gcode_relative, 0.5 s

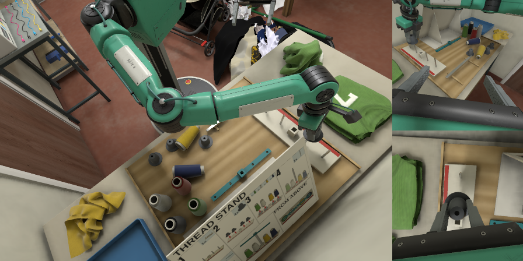R 801 -213 125, 29 -4 -95, -13 -99 0, 35. L 471 41 253, 22 -88 -41, -97 -21 -7, 110. Camera 704 -587 769, -35 30 -89, 86 49 -17

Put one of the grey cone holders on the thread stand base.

T1 G91 G1 X-1.2 Y-0.6 Z-20.3 A1.9 B5.0 C0.2 S0.0
T2 G91 G1 X0.1 Y0.3 Z0.0
